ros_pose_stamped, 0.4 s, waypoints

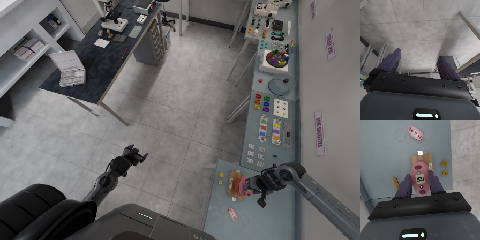R 235 -385 191, -31 -4 -95, 0 100 -4, 43. L 230 292 183, 44 5 -90, 19 97 15, 94. Base. Camera 213 18 983, 34 11 -93, 32 -95 0
right_pose: {position: {x: 0.2348, y: -0.3854, z: 0.1912}, orientation: {x: -0.005, y: -0.987, z: 0.019, w: 0.157}}
right_gripper: {position: 0.0435}
left_pose: {position: {x: 0.2304, y: 0.2915, z: 0.1834}, orientation: {x: 0.108, y: 0.968, z: 0.051, w: 0.221}}
left_gripper: {position: 0.0940}
base: {forward: 0.0000, left: 0.0000, turn_left: 0.000}

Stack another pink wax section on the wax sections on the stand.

right_pose: {position: {x: 0.2333, y: -0.3846, z: 0.1813}, orientation: {x: -0.007, y: -0.990, z: 0.031, w: 0.141}}
right_gripper: {position: 0.0335}
left_pose: {position: {x: 0.2303, y: 0.2912, z: 0.1834}, orientation: {x: 0.108, y: 0.968, z: 0.051, w: 0.221}}
base: {forward: -0.0001, left: 0.0000, turn_left: 0.000}
